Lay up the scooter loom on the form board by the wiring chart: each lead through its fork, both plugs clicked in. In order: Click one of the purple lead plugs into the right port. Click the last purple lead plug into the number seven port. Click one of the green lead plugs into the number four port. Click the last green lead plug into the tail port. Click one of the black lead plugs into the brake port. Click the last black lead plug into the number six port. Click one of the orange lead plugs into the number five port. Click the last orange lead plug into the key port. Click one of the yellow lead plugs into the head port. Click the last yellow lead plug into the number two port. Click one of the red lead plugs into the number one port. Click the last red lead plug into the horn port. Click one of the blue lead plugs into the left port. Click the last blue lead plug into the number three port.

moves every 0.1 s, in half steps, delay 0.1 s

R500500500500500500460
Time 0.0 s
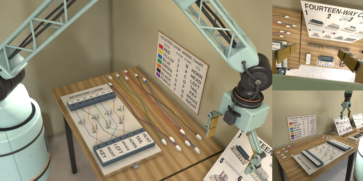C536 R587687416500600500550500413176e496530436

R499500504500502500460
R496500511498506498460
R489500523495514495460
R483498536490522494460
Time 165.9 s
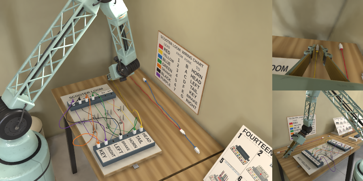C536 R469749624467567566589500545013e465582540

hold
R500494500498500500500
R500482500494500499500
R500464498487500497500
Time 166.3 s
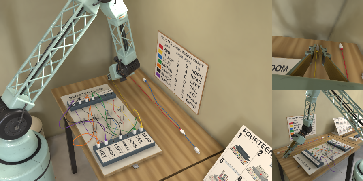C536 R469748624467567566589500545012e465581540

R499448496483502496500
R499434494476502495500
R501426494472502494500
R501422494472502494500
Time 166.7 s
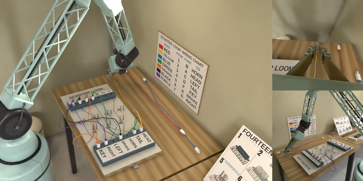C536 R469739624469575559590503543012e455571536

R501420494472502494500
R500420492472502494500
R500420490470504494500
R499418488470504492500
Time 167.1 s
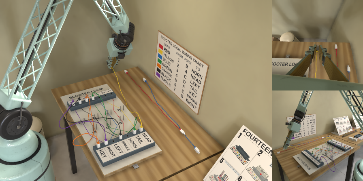C536 R469722622474586544591508540012e439559529

R499412486467504491500
R498404480465504489500
R499400476463504490500
R496396470461506490500
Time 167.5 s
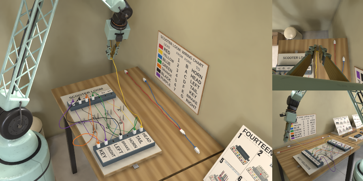C536 R469703619481595525593510535012e426552524

R494398464459506489500
R491402459458506487500
R488410456458506487500
R483422452458506487500
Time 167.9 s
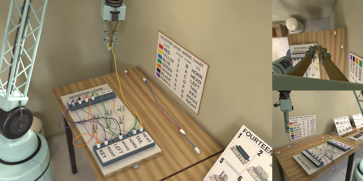C536 R468682611490600501596509527012e416548522

R477438452458506487500
R472460455460506486500
R467480460462506486500
R467500470465504489500
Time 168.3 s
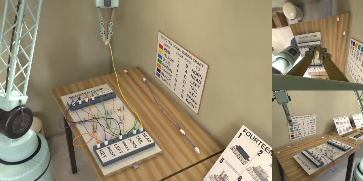C536 R463668602500597477598505521012e410547523

R469510478471504490500
R476516485478504493500
R481516490485502497500
R490512494492500500500
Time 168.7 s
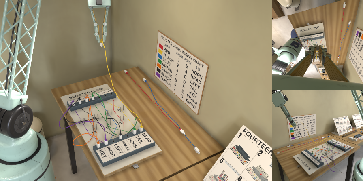C536 R457669597508591459598500517012e407549531

hold
hold
hold
hold
